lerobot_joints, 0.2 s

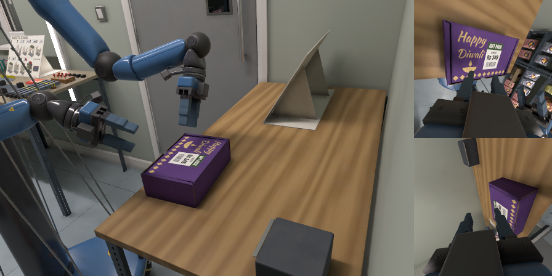R joints -30 -34 133 -48 -50 150, 409 -169 185, 90 -12 -41, -39 17 -91, 50. L joints -16 29 78 32 -108 1, 537 -30 149, -20 -46 -86, -36 -79 51, 41. Torso joints 741. Base. Camera 645 -820 513, -7 88 -47, 99 2 -10
{"right_j1.pos": -30.1, "right_j2.pos": -34.1, "right_j3.pos": 132.9, "right_j4.pos": -47.6, "right_j5.pos": -49.6, "right_j6.pos": 149.9, "right_grip.pos": 54, "left_j1.pos": -15.9, "left_j2.pos": 28.8, "left_j3.pos": 78.0, "left_j4.pos": 31.8, "left_j5.pos": -108.5, "left_j6.pos": 1.5, "left_grip.pos": 43, "t1.pos": 741.1, "forward.pos": 0.0, "left.pos": 0.0, "turn_left.pos": 0.0}

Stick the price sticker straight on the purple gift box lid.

{"right_j1.pos": -30.1, "right_j2.pos": -34.2, "right_j3.pos": 133.0, "right_j4.pos": -47.6, "right_j5.pos": -49.6, "right_j6.pos": 149.9, "right_grip.pos": 54, "left_j1.pos": -14.8, "left_j2.pos": 29.4, "left_j3.pos": 78.4, "left_j4.pos": 31.9, "left_j5.pos": -109.9, "left_j6.pos": 1.0, "left_grip.pos": 53, "t1.pos": 741.1, "forward.pos": 0.0, "left.pos": -0.1, "turn_left.pos": 0.0}
